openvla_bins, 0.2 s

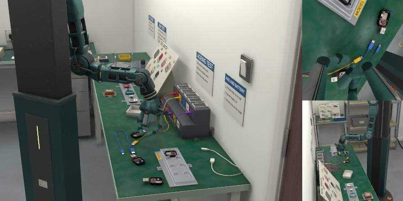R -27 141 1698, -24 97 10, -95 -21 -23, 22, tips 0 -18 147, -18 -11 98, -15 9 152. Base. Camera 775, 1 -94 -35

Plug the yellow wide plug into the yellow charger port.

124 125 135 128 138 132 37 128 128 128 128 128 128 128 128 128 128 128 128
